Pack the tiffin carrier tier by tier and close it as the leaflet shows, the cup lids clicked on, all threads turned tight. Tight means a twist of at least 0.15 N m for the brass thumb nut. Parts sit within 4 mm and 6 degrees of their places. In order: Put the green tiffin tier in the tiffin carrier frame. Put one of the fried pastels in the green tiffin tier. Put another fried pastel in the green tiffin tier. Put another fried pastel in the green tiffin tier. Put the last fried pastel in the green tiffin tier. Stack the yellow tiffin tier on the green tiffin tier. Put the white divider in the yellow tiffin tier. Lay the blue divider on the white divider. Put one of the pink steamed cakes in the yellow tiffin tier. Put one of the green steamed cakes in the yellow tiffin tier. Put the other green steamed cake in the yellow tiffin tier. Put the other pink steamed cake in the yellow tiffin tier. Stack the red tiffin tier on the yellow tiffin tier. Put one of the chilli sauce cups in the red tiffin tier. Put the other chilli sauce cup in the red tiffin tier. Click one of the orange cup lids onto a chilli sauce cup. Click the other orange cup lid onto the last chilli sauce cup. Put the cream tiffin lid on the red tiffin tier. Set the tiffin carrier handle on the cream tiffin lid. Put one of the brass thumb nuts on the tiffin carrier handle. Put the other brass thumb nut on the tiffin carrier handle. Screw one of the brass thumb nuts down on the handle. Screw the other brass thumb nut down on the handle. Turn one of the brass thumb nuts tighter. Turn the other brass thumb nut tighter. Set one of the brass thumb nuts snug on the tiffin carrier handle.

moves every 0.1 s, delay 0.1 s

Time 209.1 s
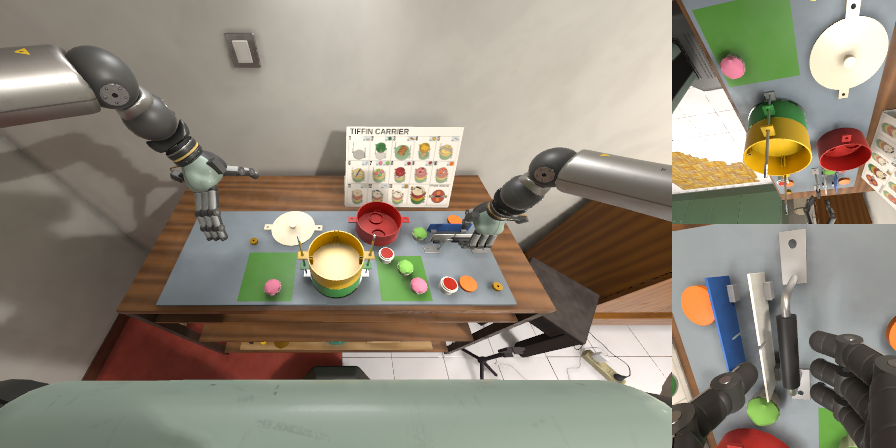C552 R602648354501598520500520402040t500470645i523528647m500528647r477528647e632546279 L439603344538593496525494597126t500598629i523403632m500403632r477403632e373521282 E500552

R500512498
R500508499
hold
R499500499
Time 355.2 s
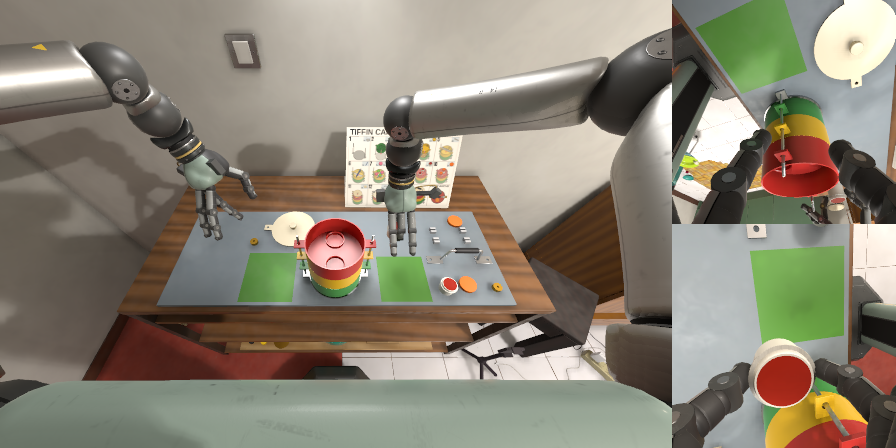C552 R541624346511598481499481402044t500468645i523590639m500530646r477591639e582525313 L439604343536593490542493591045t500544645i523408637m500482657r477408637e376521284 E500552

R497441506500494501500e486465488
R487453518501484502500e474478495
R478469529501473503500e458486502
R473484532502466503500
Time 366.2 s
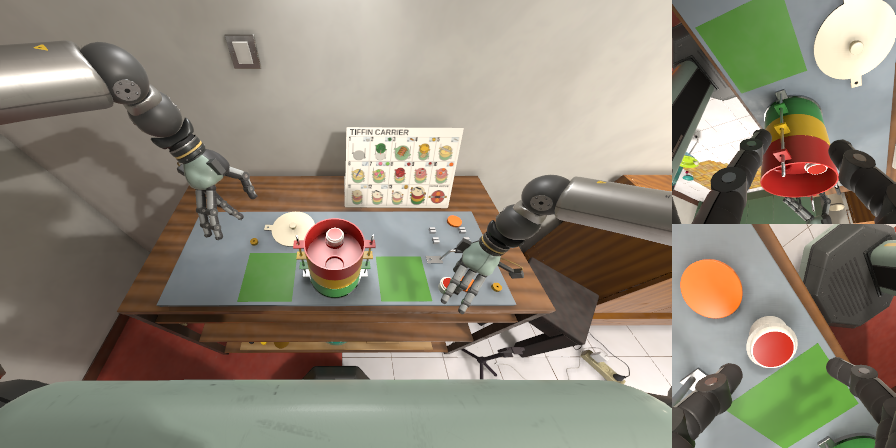C552 R584653319481598489452481414065t500458645i523600631m500541647r477600631e635548273 L439604344536593490542493591045t500544645i523408637m500482657r477408637e376521285 E500552

R500524500
R500520499
R500513499
R499506498
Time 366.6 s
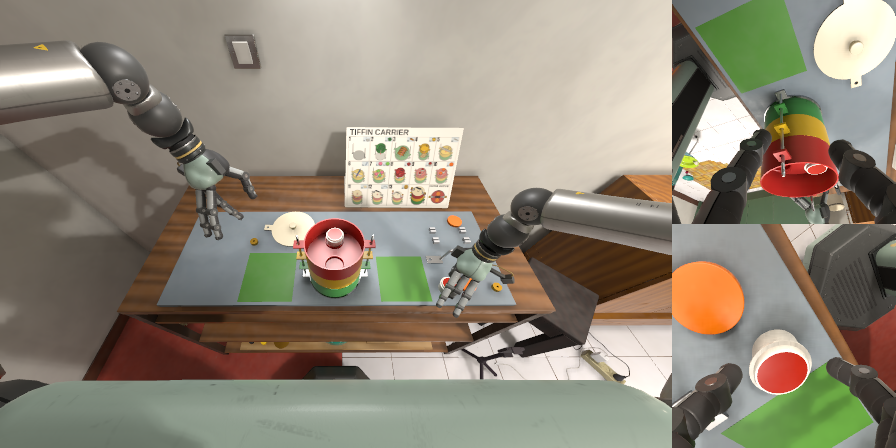C552 R585662319481598488452481414065t500458645i523600631m500541647r477600631e634552276 L439604344536593490542493591045t500544645i523408637m500482657r477408637e376521285 E500552

hold
R500499499
hold
hold
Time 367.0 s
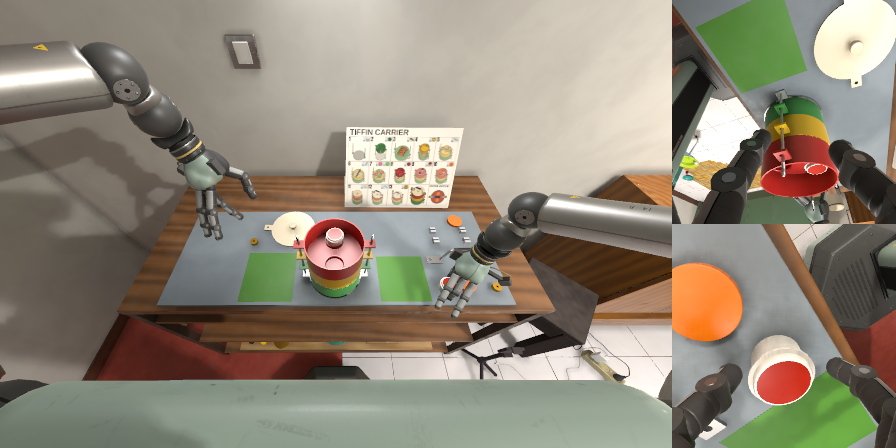C552 R584664319481598489452481414065t500458645i523600631m500541647r477600631e633552277 L439604344536593490542493591045t500544645i523408637m500482657r477408637e376521285 E500552

hold
Rt500503500i500503498m500496500r500503498
Rt500505500m500495500
Rm500495500
Rt500505500m500495500
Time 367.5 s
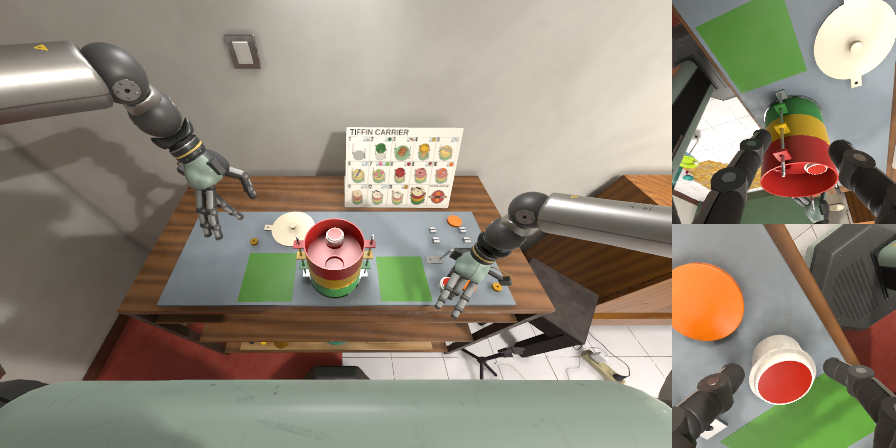C552 R584664319481598489452481414059t500461645i523602630m500537647r477602630e633552277 L439604344536593490542493591045t500544645i523408637m500482657r477408637e376521285 E500552

Rt500505500m500495500
Rt500505500m500495500
Rt500505500m500495500
Rt500505500m500495500
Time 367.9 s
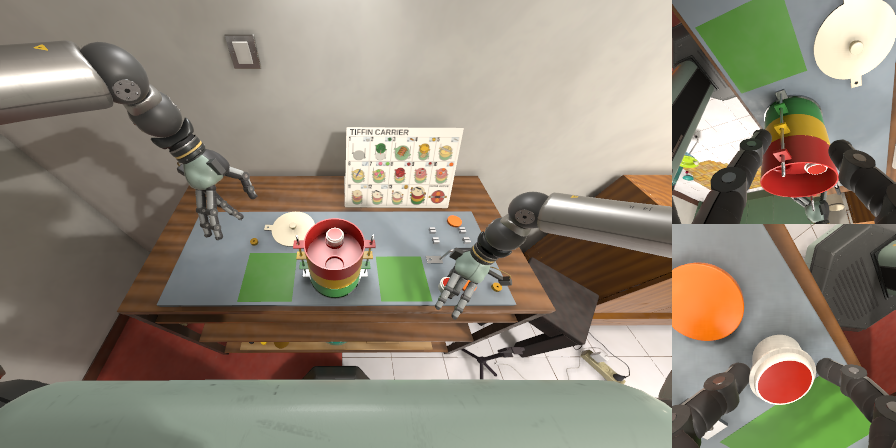C552 R584664319481598489452481414049t500466645i523603629m500532647r477603629e633552277 L439604344536593490542493591045t500544645i523408637m500482657r477408637e376521285 E500552

Rt500505500m500495500
Rt500502499m500497499
Rt500503499i500496504m500494499r500496504
Ri500494505r500494505
Rt500504499i500494505m500494499r500494505
hold
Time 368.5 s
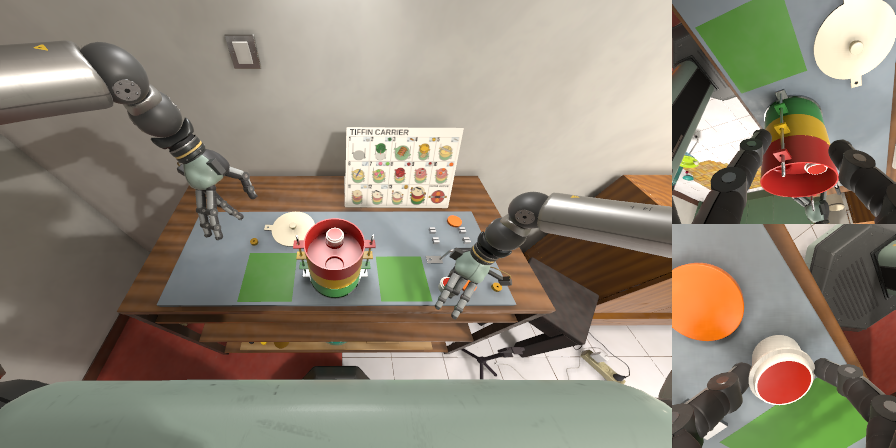C552 R584664319481598489452481414045t500468645i523600632m500530647r477600632e633552277 L439604344536593490542493591045t500544645i523408637m500482657r477408637e376521285 E500552

Ri500495504r500495504
hold
hold
R500493499
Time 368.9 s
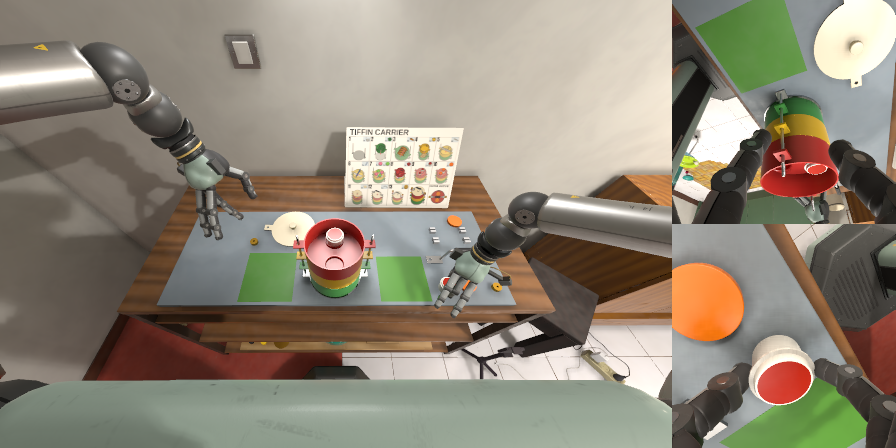C552 R584664319481598489452481414044t500468645i523594637m500530647r477594637e633552277 L439604344536593490542493591045t500544645i523408637m500482657r477408637e376521285 E500552

R499485499
R494474499501497499500
R489465499501494499500
R481455501501489499500e496482507
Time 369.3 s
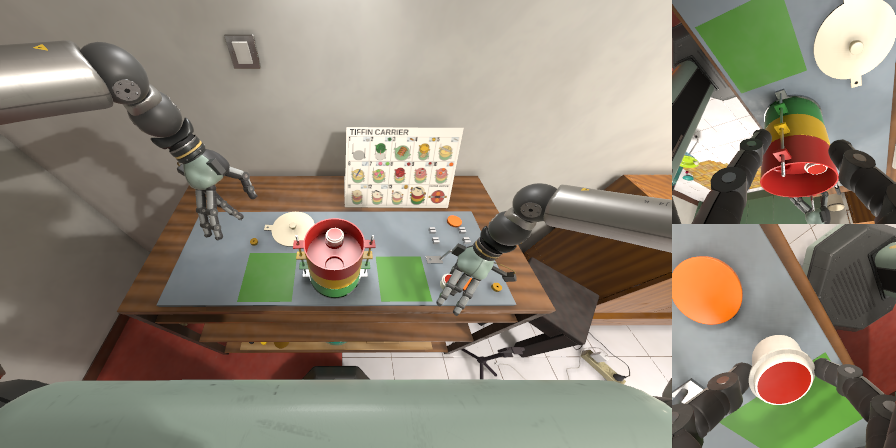C552 R583656319482598489455482413044t500468645i523593637m500530647r477593637e634550275 L439604344536593490542493591045t500544645i523408637m500482657r477408637e376521285 E500552

R475448501501485499500e493475512
R472445500501483499500
R472444500502483499500
R472444500502483499500e483466516
